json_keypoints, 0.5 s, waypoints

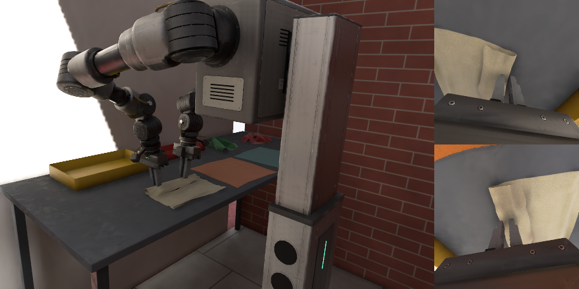R 423 -74 29, 0 17 -99, -100 0 0, 12. L 430 55 31, -1 -17 -99, 100 0 -1, 10. Base. Camera -392 718 448, 62 -75 -25, -76 -64 4
{"right": {"points": [423.8, -93.8, 147.5, 439.2, -73.7, 29.1, 407.6, -73.8, 29.2]}, "left": {"points": [431.4, 74.8, 149.7, 445.6, 54.5, 31.3, 415.2, 54.5, 31.5]}, "base": [0.0, 0.0, 0.000]}

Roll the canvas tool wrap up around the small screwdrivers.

{"right": {"points": [433.5, -93.6, 146.3, 448.9, -73.5, 28.0, 417.4, -73.5, 28.1]}, "left": {"points": [436.3, 75.6, 147.6, 450.5, 55.4, 29.2, 420.2, 55.4, 29.4]}}
